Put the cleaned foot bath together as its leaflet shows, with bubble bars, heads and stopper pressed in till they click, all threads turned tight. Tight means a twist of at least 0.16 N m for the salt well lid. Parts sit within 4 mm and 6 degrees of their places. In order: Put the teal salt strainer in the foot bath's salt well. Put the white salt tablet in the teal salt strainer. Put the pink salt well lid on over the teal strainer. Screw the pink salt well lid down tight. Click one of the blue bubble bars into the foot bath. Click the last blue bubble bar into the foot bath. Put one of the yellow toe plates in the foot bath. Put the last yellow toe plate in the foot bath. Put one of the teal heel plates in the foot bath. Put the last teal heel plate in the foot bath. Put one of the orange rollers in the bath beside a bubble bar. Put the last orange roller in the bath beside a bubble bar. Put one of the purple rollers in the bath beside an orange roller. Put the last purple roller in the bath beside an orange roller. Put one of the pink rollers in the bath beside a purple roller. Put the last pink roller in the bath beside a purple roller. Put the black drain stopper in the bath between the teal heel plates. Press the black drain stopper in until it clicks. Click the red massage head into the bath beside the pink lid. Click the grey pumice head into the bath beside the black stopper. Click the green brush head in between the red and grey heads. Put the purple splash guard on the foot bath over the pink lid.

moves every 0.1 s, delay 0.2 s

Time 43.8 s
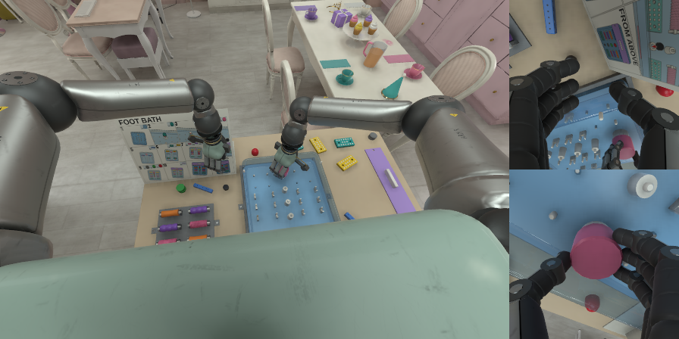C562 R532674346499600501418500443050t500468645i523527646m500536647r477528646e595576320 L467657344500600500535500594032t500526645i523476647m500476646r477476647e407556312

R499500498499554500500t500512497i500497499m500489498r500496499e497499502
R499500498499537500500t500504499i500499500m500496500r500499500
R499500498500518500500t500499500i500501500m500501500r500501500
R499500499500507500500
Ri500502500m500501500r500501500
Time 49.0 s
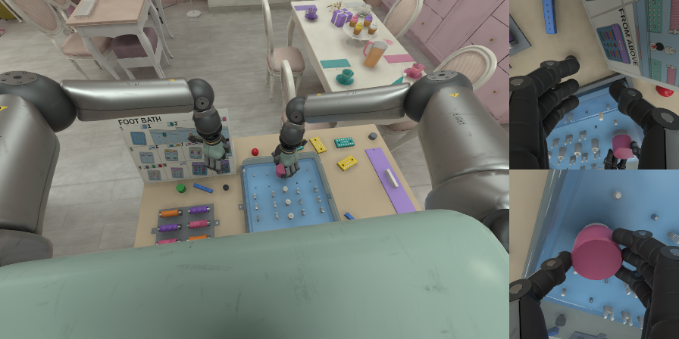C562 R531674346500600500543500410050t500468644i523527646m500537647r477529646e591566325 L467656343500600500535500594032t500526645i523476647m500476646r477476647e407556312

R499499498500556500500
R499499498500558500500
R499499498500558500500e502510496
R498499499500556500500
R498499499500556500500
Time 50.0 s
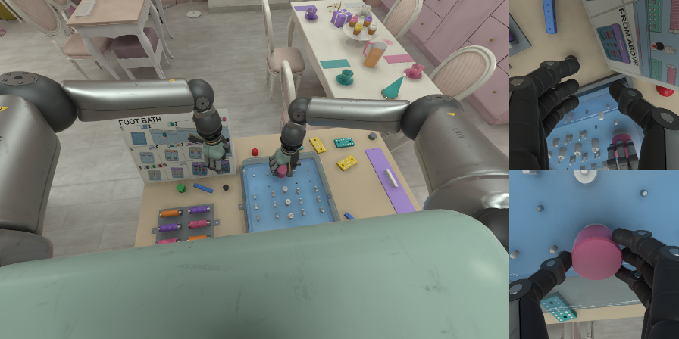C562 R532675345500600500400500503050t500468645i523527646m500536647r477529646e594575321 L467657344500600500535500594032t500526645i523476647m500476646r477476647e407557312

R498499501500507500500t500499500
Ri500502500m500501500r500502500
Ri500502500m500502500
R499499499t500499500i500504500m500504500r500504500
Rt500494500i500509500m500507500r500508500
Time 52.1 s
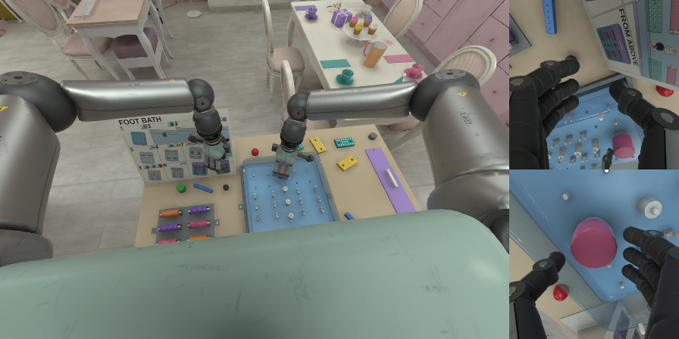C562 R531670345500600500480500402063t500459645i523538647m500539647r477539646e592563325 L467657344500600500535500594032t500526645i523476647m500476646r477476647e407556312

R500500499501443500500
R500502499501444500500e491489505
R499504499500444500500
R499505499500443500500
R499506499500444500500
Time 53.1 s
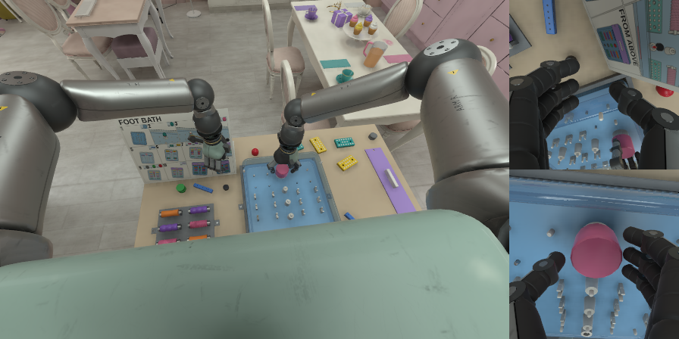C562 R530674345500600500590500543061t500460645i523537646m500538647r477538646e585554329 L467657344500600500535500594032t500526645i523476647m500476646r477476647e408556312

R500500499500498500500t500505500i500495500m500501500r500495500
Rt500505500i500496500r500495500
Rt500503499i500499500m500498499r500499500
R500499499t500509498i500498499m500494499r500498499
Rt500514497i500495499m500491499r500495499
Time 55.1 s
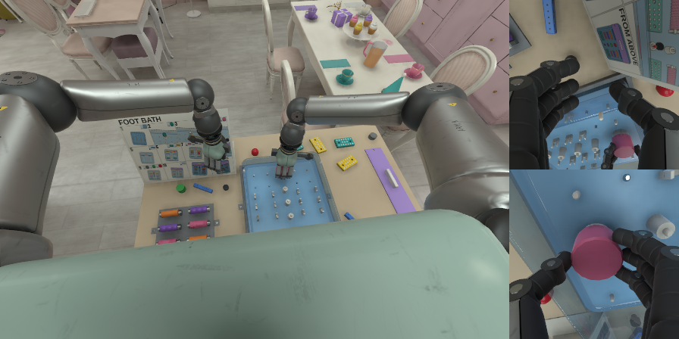C562 R531675346501600500479500402050t500469645i523527646m500537647r477529646e592571323 L467656344500600500535500594032t500526645i523476647m500476646r477476647e407556312

R498499499499557500500
R497499499500557500500e498502500
R497499499500557500500e498500501
R497499499500554500500t500511498i500496500m500491499r500495500
R497498500500537500500t500504500i500499500m500497500r500498500e499503500
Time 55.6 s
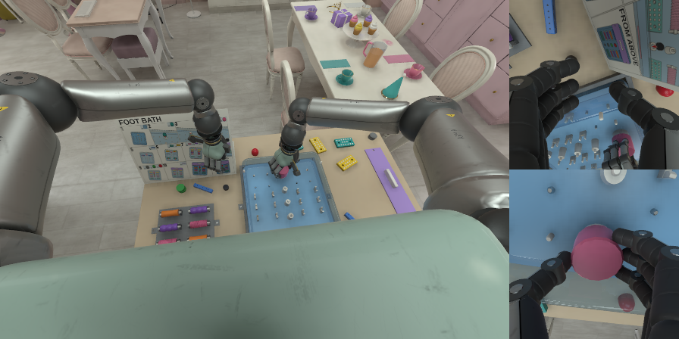C562 R532675345500600500404500472050t500469645i523527646m500537647r477529646e594575321 L467657344500600500535500594032t500526645i523476647m500476646r477476647e407556312

R498498500500518500500t500500499i500501500m500501500r500501500
R498499500501506500500t500500499
Rt500500499i500501500m500501500r500501500
R499499500i500502500m500502500r500502500
Rt500499500i500504500m500504500r500504500
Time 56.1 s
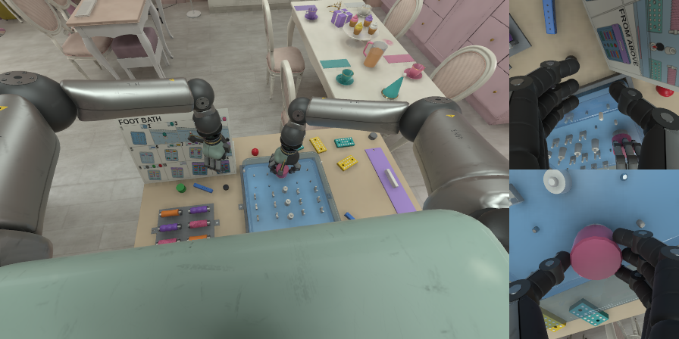C562 R532675345500600500404500530054t500466645i523528646m500537647r477530646e594576321 L467656344500600500535500594032t500526645i523476647m500476646r477476647e407556312

R499499500500500500500t500494500i500509500m500507500r500508500
Rt500493500i500509500m500504500
Rt500493500r500505500
Rt500497500m500499499r500503500
Rt500500501m500498499
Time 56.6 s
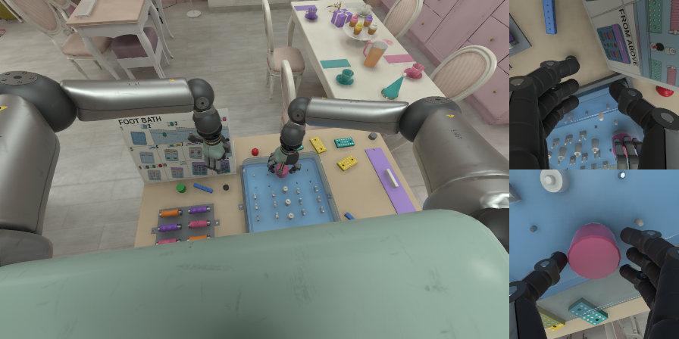C562 R531675345500600500404500530066t500459644i523537646m500543647r477537646e594576321 L467656344500600500535500594032t500526645i523476647m500476646r477476647e407556312

R500498498500496500500i500501501m500497500
R500495499500476500500t500501500m500497500e498491504
R500493500500455500500e498485506
R499492500500446500500m500499500e497485506
R498492499501443500500e497486506
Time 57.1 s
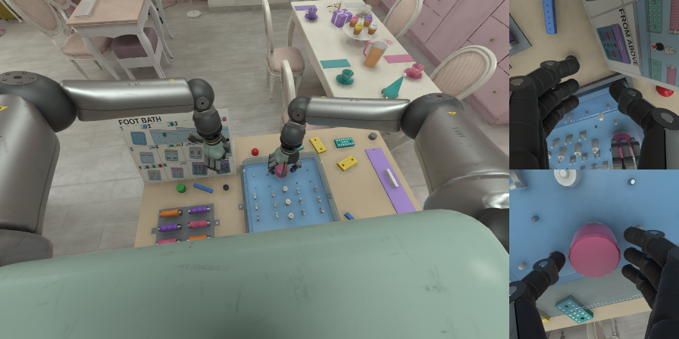C562 R531674345500600500400500505063t500459645i523539647m500540646r477539646e594574321 L467656344500600500535500594032t500526645i523476647m500476646r477476647e407556312

R499492498501443500500
R500493498500443500500
R500495499500444500500
R500498499500444500500
R500499499500443500500e494488505
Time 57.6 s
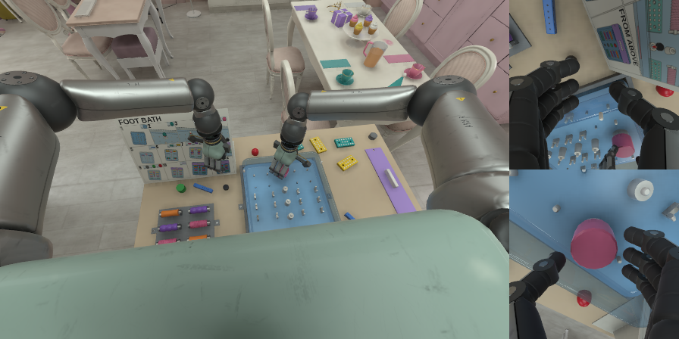C562 R531670345500600500449500414062t500459645i523539647m500539646r477539646e593567324 L467656344500600500535500594032t500526645i523476647m500476646r477476647e407556312

R500499499501444500500
R500499499501444500500
R500500498500443500500e492488505
R499502499500444500500
R499504500501443500500
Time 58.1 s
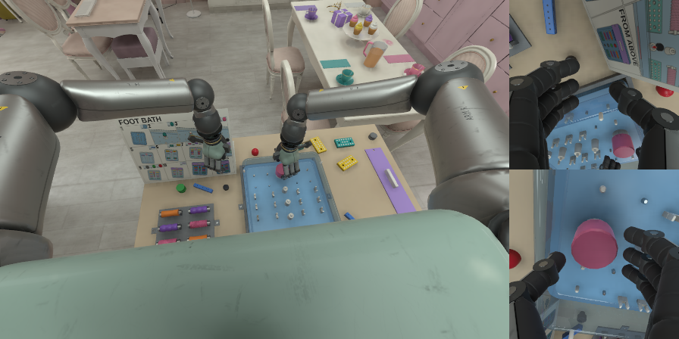C562 R531670345500600500552500415062t500459645i523539647m500539646r477539646e591561326 L467657344500600500535500594032t500526645i523476647m500476646r477476647e407556312

R499506499500443500500
R499506499500443500500e489490505
R499506499500444501500e488490505
R499506497500447500500t500502500i500498500m500498500r500498500
R500504498501464500500t500505500i500495500m500495500r500495500e494499502
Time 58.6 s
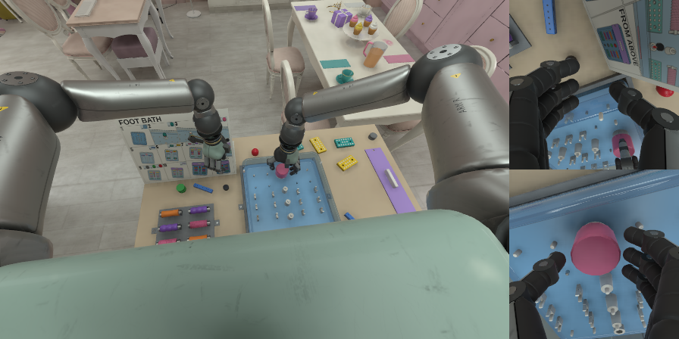C562 R530673345500600500600500507062t500459645i523539647m500539646r477539646e586555329 L467657344500600500535500594032t500526645i523476647m500476646r477476647e408556312

R500500499500482500500e502506499
R500499499500493500500t500505500i500495500m500500501r500495500
Rt500505500i500495500m500501500r500495500
Rt500505500i500495500r500495500
Rt500501500i500499500m500499500r500500501
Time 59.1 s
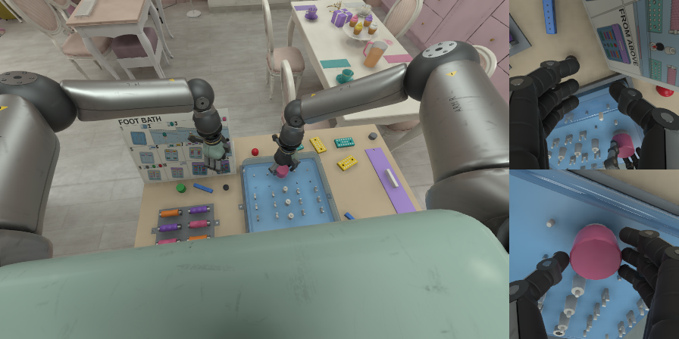C562 R530675345500600500586500552055t500464645i523534647m500537647r477534646e584554329 L467656344500600500535500594032t500526645i523476647m500476646r477476647e407556312

Rt500505499i500498499m500496500r500499500
Rt500511498i500495499m500493499r500496499
R501499499500504500500t500515496i500493498m500491498r500493498
R500499499500524500500i500495499m500491499
R500499500500546500500t500515496i500494499m500489499r500493499
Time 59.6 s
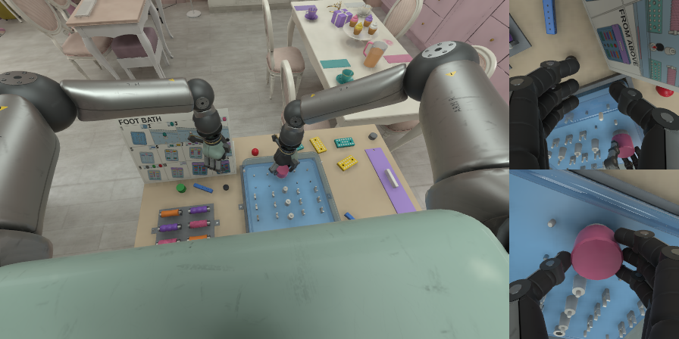C562 R530675345500600500587500549051t500468645i523528646m500537647r477529646e585554329 L467656344500600500535500594032t500526645i523476647m500476646r477476647e408556312

R501499500500555500500m500488499
R501499500500557500500
R500499500500558500500
R500499499500558500500
R500499499500557500500
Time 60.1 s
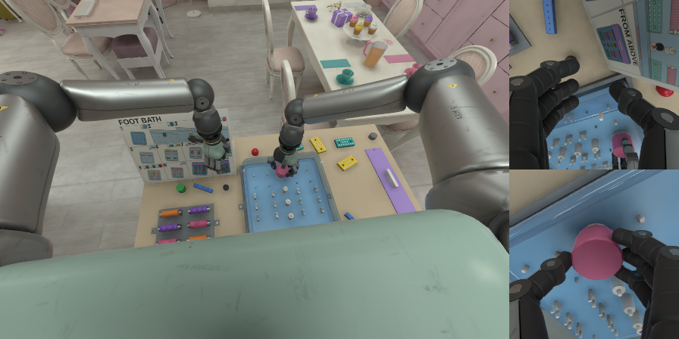C562 R530675346500600500593500464050t500468644i523527646m500537647r477529646e588560327 L467656343500600500535500594032t500526645i523476647m500476646r477476647e407556312

R500499499500557500500e504510496
R500499498500556500500
R500499498500557500500
R500499499499557500500
R499499499499557501500
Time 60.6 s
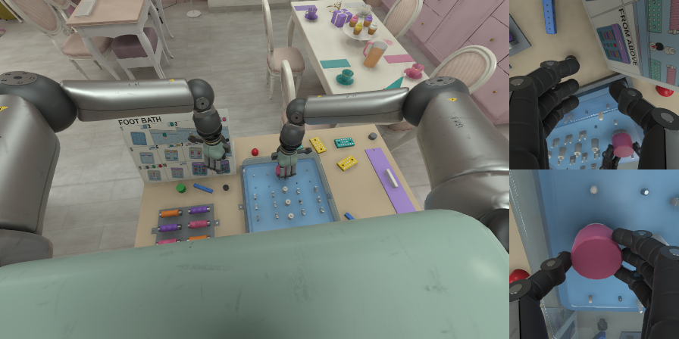C562 R531675346500600501512501401050t500468644i523527646m500536647r477528646e591567325 L467657344500600500535500594032t500526645i523476647m500476646r477476647e407556312

R499499498500557500500e502509496
R499499498500557500500
R498499499499556500500
R498499499499557500500
R498499499500557500500e499503500
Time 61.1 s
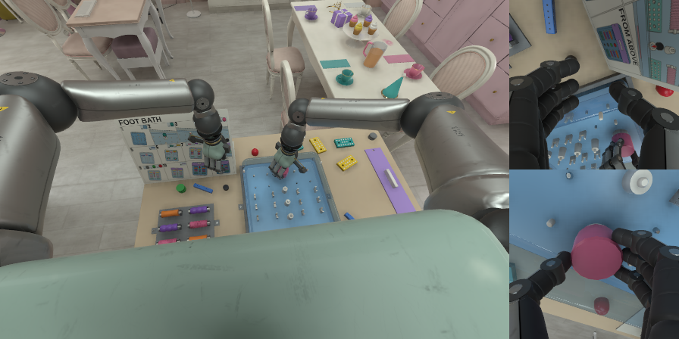C562 R532676345500600500418500443050t500468644i523527646m500536647r477528646e594574322 L467657344500600500535500594032t500526645i523476647m500476646r477476647e407556312

R498499499500553500500t500512497i500497499m500492498r500496499e499498502
R498499499500537500500t500504500i500499500m500497500r500499500
R498499500500518500500t500499500i500501500m500501500r500501500
hold
Ri500501500m500501500r500501500
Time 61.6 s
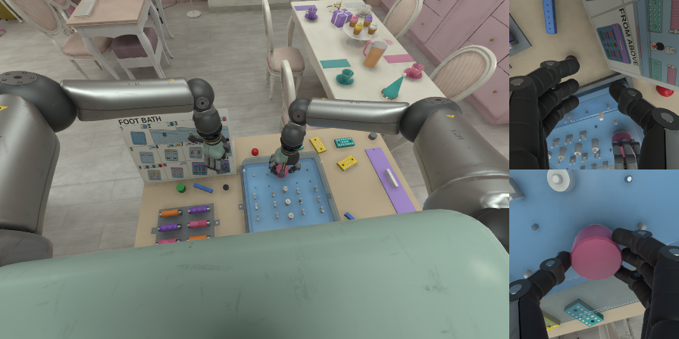C562 R532675345500600500404500527052t500467645i523527646m500537647r477528646e594576321 L467656344500600500535500594032t500526645i523476647m500476646r477476647e407556312

Rt500500499i500501500m500501500r500502500
Rt500498500i500503500m500503500r500504500
Rt500494500i500509500m500507500r500509500
Rt500493500i500510500m500505500
Rt500495500m500502499r500506500
Rt500498500m500499499
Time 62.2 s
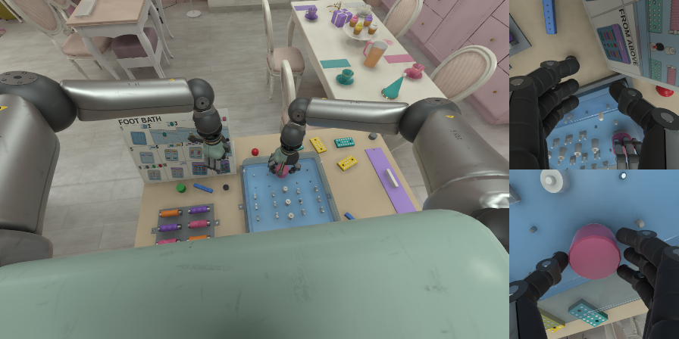C562 R531675345500600500404500529062t500462645i523533646m500541647r477535646e594576321 L467656344500600500535500594032t500526645i523476647m500476646r477476647e407556312

Rm500498500
R500498499500497500500m500498500
R500495499501476500500m500498500
R500493499501454500500
R499492499500445500500e496485507
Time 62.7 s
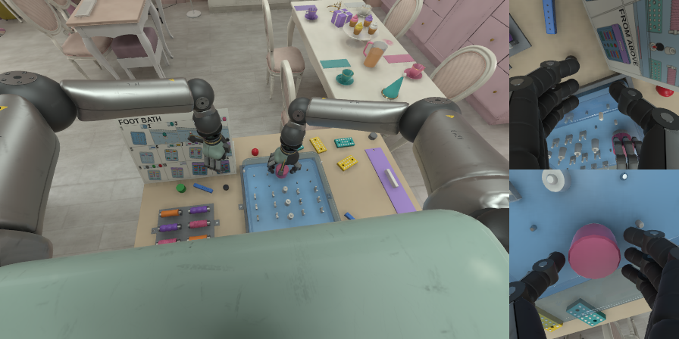C562 R531675345500600500403500523064t500459645i523539646m500541646r477539646e594576321 L467656344500600500535500594032t500526645i523476647m500476646r477476647e407556312

R499492499500443500500e496483507
R499492499501443500500
R499493499500444500500
R499496499500443500500
R500498499501444500500
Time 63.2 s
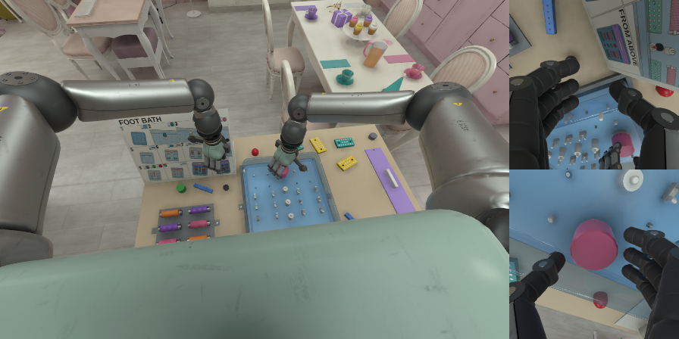C562 R531671345500600500432500427063t500459645i523539646m500540646r477539646e594569323 L467657344500600500535500594032t500526645i523476647m500476646r477476647e408556312

R500499499501444500500e495488505
R500499499500444500500
R500499499500443500500
R500499499501444500500
R499501499501444500500e492489505
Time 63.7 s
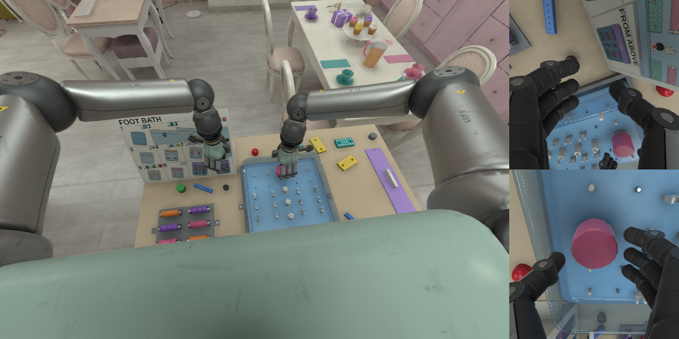C562 R531671345500600500543500410063t500459645i523539646m500540646r477539646e591562326 L467657344500600500535500594032t500526645i523476647m500476646r477476647e408556312

R499504499500442500500
R499506499500442500500
R499507499500443501500e489491505
R499507498500444501500e488490505
R499506498501447500500t500502500i500498500m500498500r500498500
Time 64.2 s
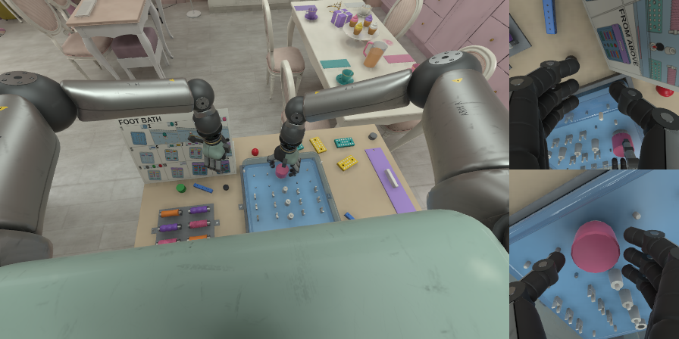C562 R531673345500600500599500485063t500459645i523539646m500540646r477539646e588557328 L467657344500600500535500594032t500526645i523476647m500476646r477476647e408556312

R500503498501464500500t500505500i500495500m500495500r500495500e494500502
R500500499500482500500t500509500m500492500e502506499
R501499498500493500500t500505500i500495500m500495500r500495500
R499499499t500505500i500495500m500501500r500495500
R499499499t500501500i500495500r500495500
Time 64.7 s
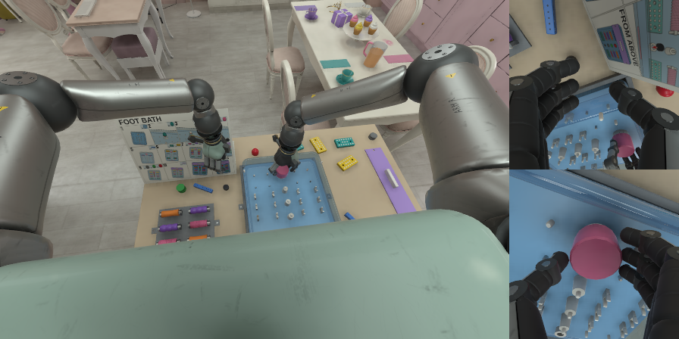C562 R531675345500600500586500551054t500464645i523535646m500536646r477535646e585555329 L467656344500600500535500594032t500526645i523476647m500476646r477476647e408556312

Rt500502500i500499500m500498500r500499500
Rt500508499i500498500m500494500r500498500
Rt500514497i500496499m500491499r500496499
R500499499500504500500t500514497i500495499m500490499r500495499
R500499500500521500500t500515496i500494499m500488498r500493499
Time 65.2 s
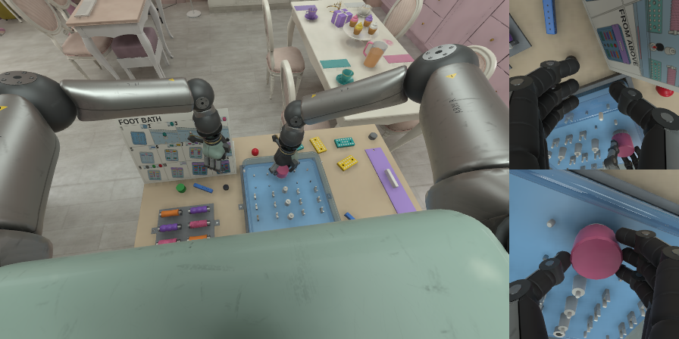C562 R530675345500600500586500551051t500468645i523529646m500537647r477530646e585555329 L467656344500600500535500594032t500526645i523476647m500476646r477476647e408556312

R500499500500540500500i500494499m500487498
R500499500500549500500t500515496
R500499500500550500500
R500499500500549500500m500487498
R500499500500550500500
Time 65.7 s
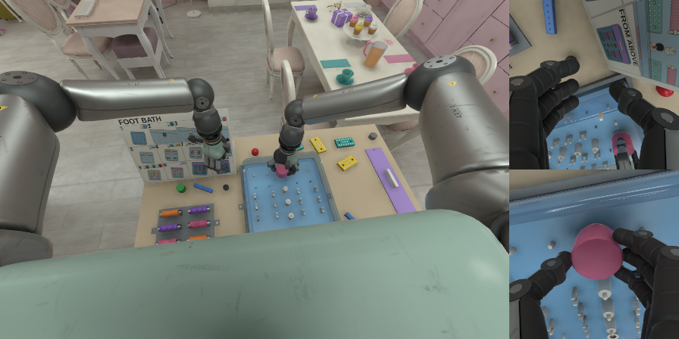C562 R530675345500600500600500494050t500469644i523528646m500536647r477528646e587559328 L467656344500600500535500594032t500526645i523476647m500476646r477476647e407556312

R500499500500550500500
R500499499500549500500
R500499499500550500500
R500498499499549500500e502508497
R500498499499550500500
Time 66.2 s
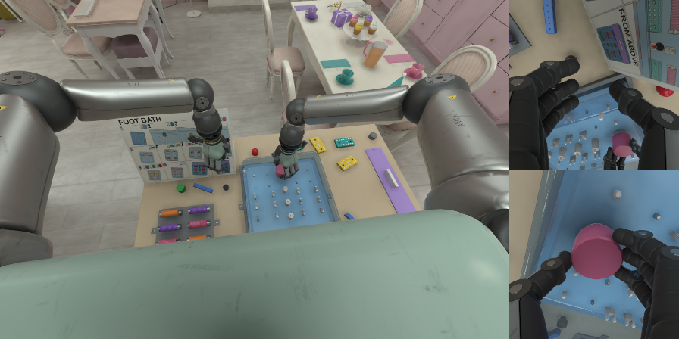C562 R531675346500600500545500411050t500469644i523528646m500536647r477528646e591568325 L467656344500600500535500594032t500526645i523476647m500476646r477476647e407556312

R500499499500550500500
R500499500499551500500
R500498499498550500500
R499498499499550500500e501507497
R499498499500550500500
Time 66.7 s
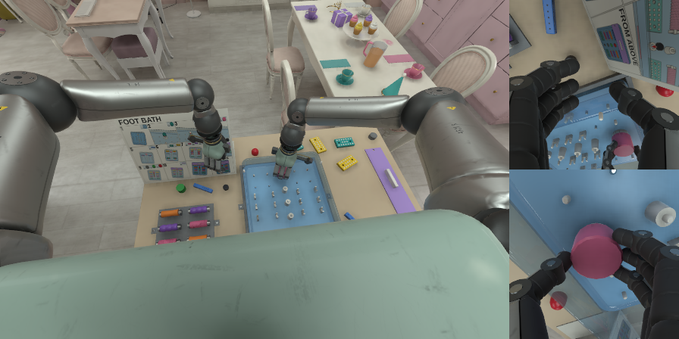C562 R531675346500600500453500412050t500468645i523527646m500536647r477528646e593573322 L467656344500600500535500594032t500526645i523476647m500476646r477476647e407556312

R499498498500550500500
R499498498499548500500
R499499498499533500500e499502500
R498499499500517500500i500498500
R498498500501508500500
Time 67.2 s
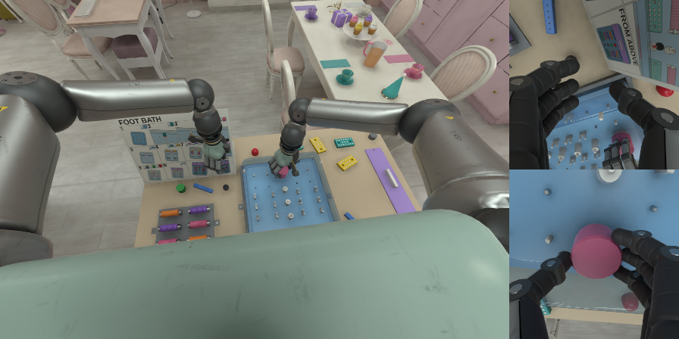C562 R532675345500600499404500472050t500468645i523526646m500536647r477528646e594577320 L467657344500600500535500594032t500526645i523476647m500476646r477476647e407556312

hold
R498499501
hold
R499499499500500500500
hold
hold
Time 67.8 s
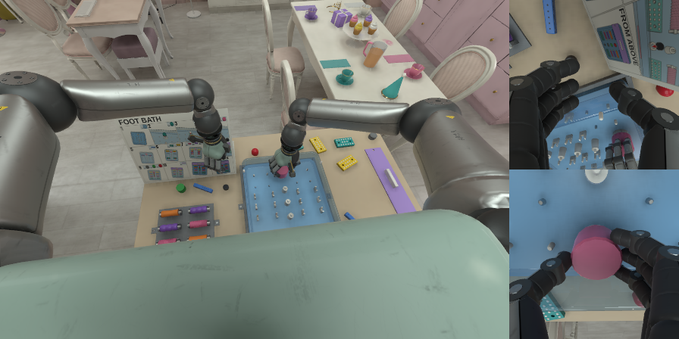C562 R532675345500600500402500481050t500468645i523525646m500536647r477529647e594577321 L467656344500600500535500594032t500526645i523476647m500476646r477476647e407556312

hold
R500499499500500500500
hold
hold
hold
Rt500514497m500488498
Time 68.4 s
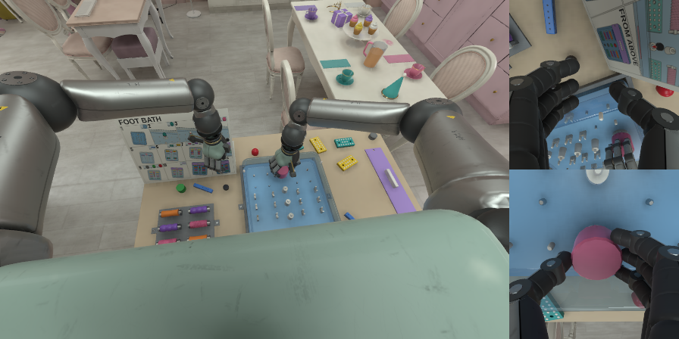C562 R532675345500600499402500480050t500468645i523526646m500536647r477529647e595576320 L467656344500600500535500594032t500526645i523476647m500476646r477476647e407556312

R499499499t500507499i500499500m500494499r500497499
Rt500499500i500501500m500500501r500500501
Rm500501500r500501500
hold
Rt500499500i500502500m500501500r500501500
Ri500502500m500502500r500502500
Rt500495500i500507500m500505500r500506500
Rt500492500i500511501m500506500r500508500
Rt500494500m500504500
Rt500497500i500506500m500501500
Rm500498500
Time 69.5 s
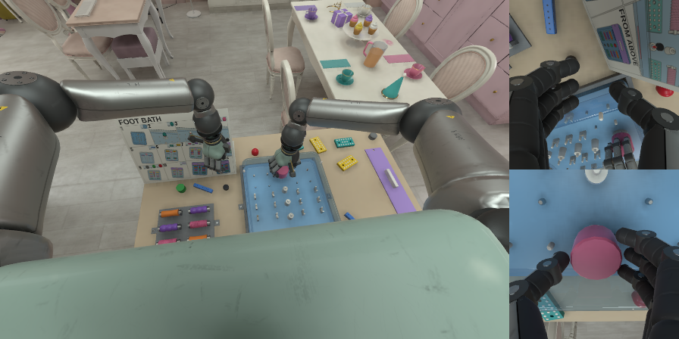C562 R532675345500600499402500480064t500461645i523535647m500542647r477536647e594576320 L467656344500600500535500594032t500526645i523476647m500476646r477476647e407556312

hold
R500493499501501500500m500497500 L496502496
R499484501m500500499r500499500e499485506 L490507493
R506478496500499500500t500504500i500496500m500497500r500496500e506474506 L482513489
R517477486500497500500t500507500i500493500m500494500r500493500e518472499 L476518485
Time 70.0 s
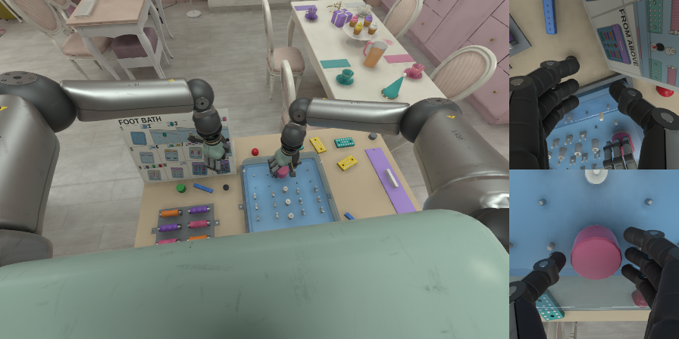C562 R532674345500600500402500481064t500460645i523539646m500541647r477538647e595576320 L467657343500600500535500594032t500526645i523476647m500476646r477476647e407556312

R530481477500496500500t500510500i500490500m500491500r500490500 L470523481
R537487471499494500500t500512500i500489500m500489500r500489500 L468526481
R541492468499492500500t500505500i500495500m500488500r500495500 L469527481
R542494468500492500500t500505500i500495500m500495500r500495500 L471526482
R540496469500492500500t500504500i500497500m500495500 L480522487
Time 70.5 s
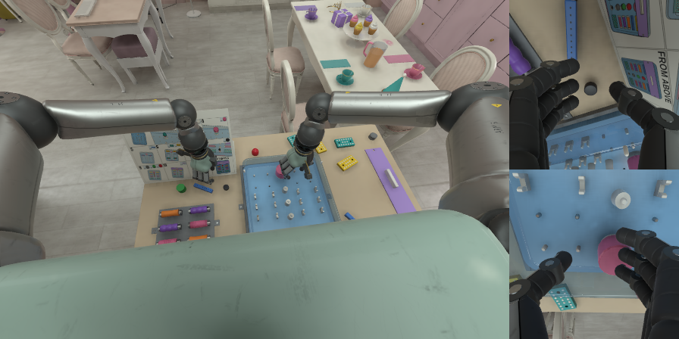C562 R546664335500600500404500473043t500470645i523528646m500531647r477527647e613564313 L451670335500600500535500594032t500526645i523476647m500476646r477476647e393563303

R541497469500491500500t500505499i500498500m500499499r500497499 L488520492
R542498468500490500500t500501500m500498500r500499500 L494513497
R542499469500490500500t500503500i500499500m500498500r500498500
R541499469500490500500t500500501m500499500r500501500 L500500499
R542499468500491499500r500501500 L500499499
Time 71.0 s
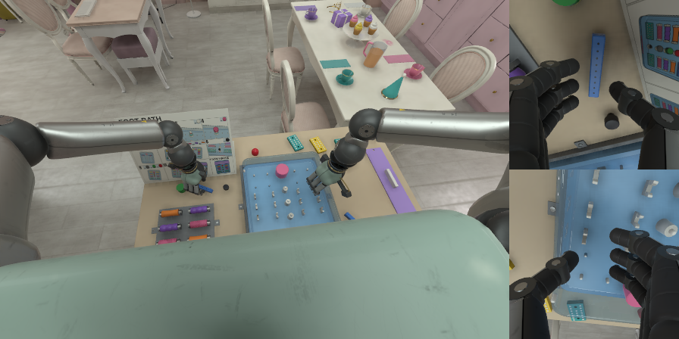C562 R566662320499600500409500459033t500474645i523525646m500525646r477524646e629560296 L444680330500600500535500594032t500526645i523476647m500476646r477476647e389568299

R541500468500491500500r500501500
R540501468500491500500
R539502470500493500500t500500499
R536504473500494500500
R528506479500495500500
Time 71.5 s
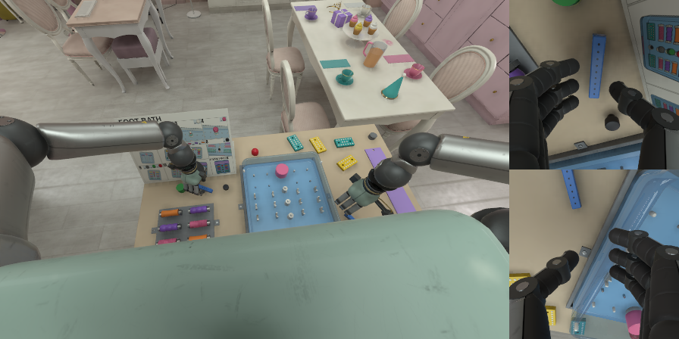C562 R589662303500600500418500443032t500474645i523524646m500524646r477524647e642553267 L443680330500600500535500594032t500526645i523476647m500476646r477476647e389568300

R519508484500497500500
R510507491500498500500
hold
R500499499
hold
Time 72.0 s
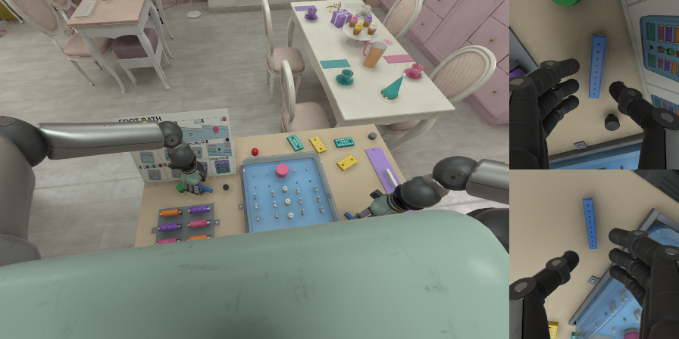C562 R603666293499600500423499437032t500474645i523524646m500524646r477524647e645548252 L443680331500600500535500594032t500526645i523476647m500476646r477476647e389568300

hold
L499504499
L499510501
L499515501
R499500499 L499516500
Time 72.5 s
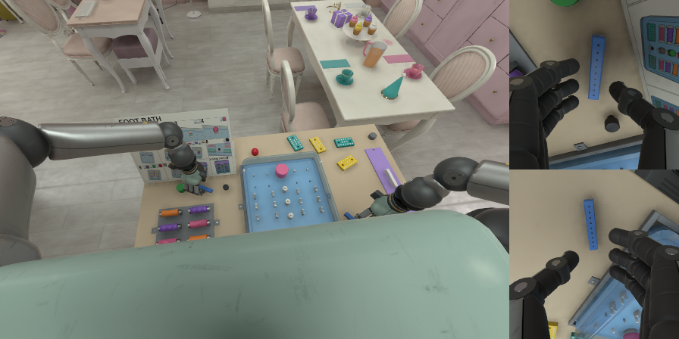C562 R603666292499600500423499437032t500474645i523524646m500524646r477524647e645547252 L443682331500600500535500594032t500526645i523476647m500476646r477476647e390569300

L499514499t500497500i500504500m500503500r500504500
L499511499i500502500m500501500r500502500
L499507499t500487496i500507498m500506498r500507498
Lt500498500i500502500m500502500r500502500
Lt500495499i500503500m500503500r500503500
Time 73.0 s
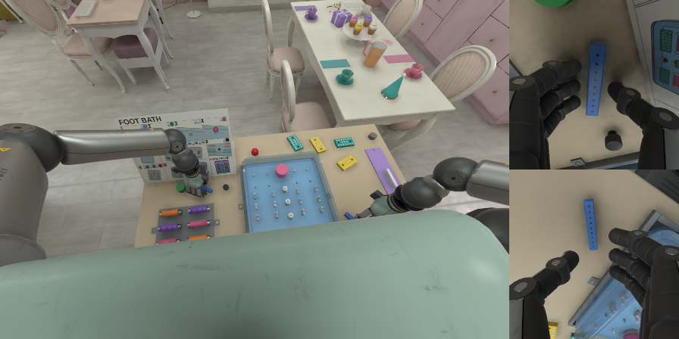C562 R603666292499600500423499437032t500474645i523524646m500524646r477524647e645547252 L443689331500600500535500594028t500523645i523478647m500478646r477478647e392573300

L500499499t500490497i500506499m500506499r500506499
Lt500500501i500502500m500501500r500502500
Lt500499502i500504501m500503501r500504501
Lt500505502i500498501r500498501
Lm500503501
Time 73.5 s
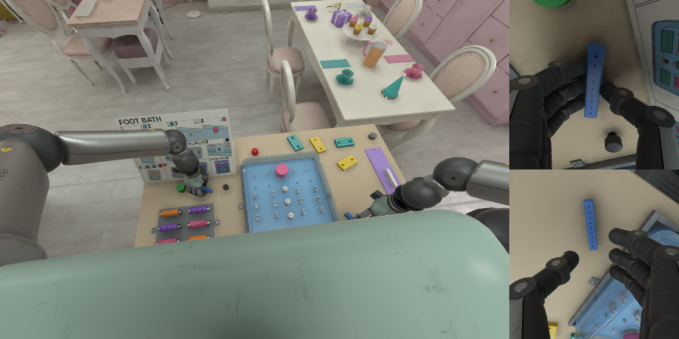C562 R603666292499600500423499437032t500474645i523524646m500524646r477524647e645547252 L443689331500600500535500594016t500516643i523483646m500483646r477483646e392573300

Lm500505500
Lm500505500
Lm500506500
Lm500505500
Lt500494498i500504499m500503499r500504499
